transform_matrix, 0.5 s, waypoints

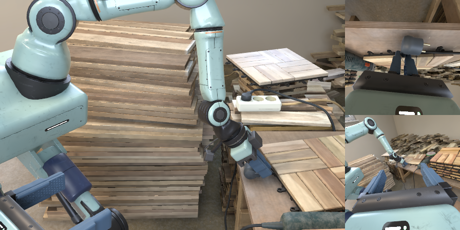R 363 -98 743, -1 100 -7, 100 0 -6, 94. L 351 475 472, 49 41 -76, -56 83 9, 15. Camera 740 -318 1112, -59 65 -49, 74 67 0
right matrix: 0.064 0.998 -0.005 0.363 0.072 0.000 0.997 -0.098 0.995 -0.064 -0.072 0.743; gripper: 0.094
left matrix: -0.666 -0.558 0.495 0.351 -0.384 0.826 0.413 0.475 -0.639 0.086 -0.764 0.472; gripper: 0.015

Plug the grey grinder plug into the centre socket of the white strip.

right matrix: 0.193 0.981 0.008 0.352 0.148 -0.037 0.988 -0.026 0.970 -0.190 -0.152 0.723; gripper: 0.090
left matrix: -0.576 -0.656 0.488 0.347 -0.588 0.747 0.310 0.465 -0.568 -0.108 -0.816 0.522; gripper: 0.000
